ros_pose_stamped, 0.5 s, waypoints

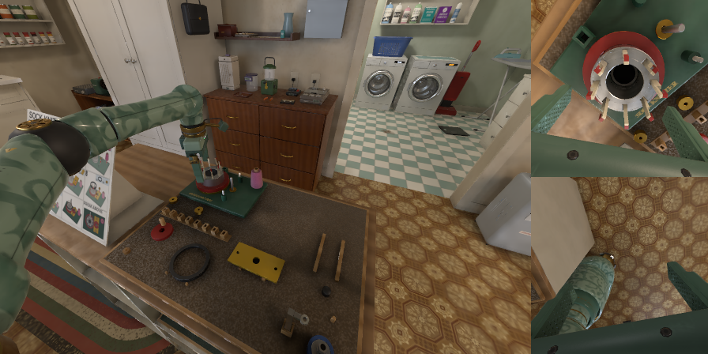R 402 -363 232, -1 0 -100, 0 -100 0, 110. L 606 444 99, 0 0 -100, -87 -49 0, 110. Base. Camera 197 35 470, 73 33 -60, 41 -91 0
right_pose: {position: {x: 0.4019, y: -0.3631, z: 0.2324}, orientation: {x: -1.000, y: 0.001, z: 0.005, w: 0.001}}
right_gripper: {position: 0.1100}
left_pose: {position: {x: 0.6056, y: 0.4436, z: 0.0988}, orientation: {x: -0.864, y: 0.504, z: -0.002, w: 0.000}}
left_gripper: {position: 0.1100}
base: {forward: 0.0000, left: 0.0000, turn_left: 0.000}

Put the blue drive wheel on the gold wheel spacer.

right_pose: {position: {x: 0.4018, y: -0.3630, z: 0.2325}, orientation: {x: -1.000, y: 0.001, z: 0.004, w: 0.001}}
left_pose: {position: {x: 0.5853, y: 0.4113, z: 0.1414}, orientation: {x: -0.864, y: 0.504, z: -0.001, w: 0.000}}
base: {forward: 0.0001, left: -0.0002, turn_left: 0.000}
